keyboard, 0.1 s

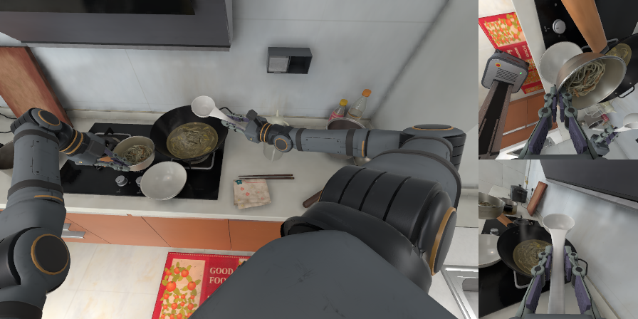R -37 486 565, -81 16 57, 50 -34 80, 20. L -367 515 381, 36 91 20, 16 -28 95, 2. Camera 1570, 0 79 62, 100 0 0

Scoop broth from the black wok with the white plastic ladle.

R> a8 w1 k2 l2 x20 L> x2
